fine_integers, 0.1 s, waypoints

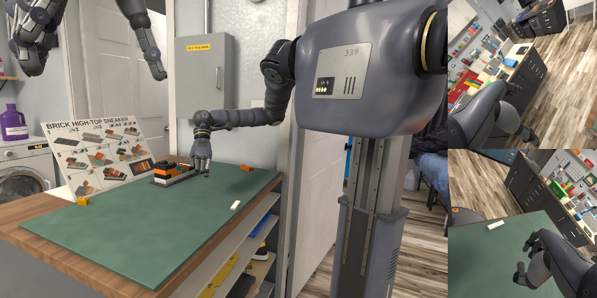R 226 -409 84, 0 0 -100, 49 87 0, 13, tips 17 26 106, 18 66 107, 6 44 73, -10 40 65, -21 39 59. L 606 53 398, 0 0 -100, -100 0 0, 96, tips 15 12 123, 21 -106 124, 4 -106 125, -13 -107 122, -28 -104 102. Base. Camera 651 352 371, -54 -82 -21, -84 54 2
22630,-40876,8414,-7965,-30373,49,1332,1693,2628,10582,1753,6550,10694,603,4369,7273,-982,3999,6513,-2097,3933,5853,60620,5313,39801,-22219,22209,1,9600,1510,1198,12309,2107,-10566,12423,400,-10620,12530,-1251,-10689,12155,-2812,-10439,10221,0,0,0

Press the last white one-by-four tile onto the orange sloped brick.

20984,-35905,7304,-776,-31376,35,1393,1687,2633,10671,1664,6797,10765,603,4371,7459,-985,4027,6582,-2095,3938,5839,60645,5351,39782,-22223,22211,2,9600,1510,1198,12309,2107,-10566,12423,400,-10620,12530,-1251,-10689,12155,-2812,-10439,10221,-17,-3,-1
